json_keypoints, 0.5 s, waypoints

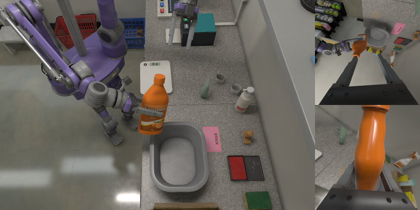R 534 -43 255, 61 62 -49, 79 -45 41, 60. L 464 153 403, 39 -67 -63, 62 70 -36, 62. Camera 852 -329 1047, -36 33 -87, 71 70 -3
{"right": {"points": [460.7, -117.1, 313.6, 502.8, -24.7, 238.0, 565.9, -61.1, 271.2]}, "left": {"points": [417.1, 233.0, 479.6, 489.1, 181.6, 388.8, 438.5, 124.1, 418.2]}}

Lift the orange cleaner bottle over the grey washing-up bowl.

{"right": {"points": [461.1, -132.7, 313.9, 510.9, -49.0, 234.6, 567.1, -81.5, 270.2]}, "left": {"points": [436.0, 183.9, 491.9, 510.8, 121.7, 410.6, 434.0, 94.1, 402.4]}}
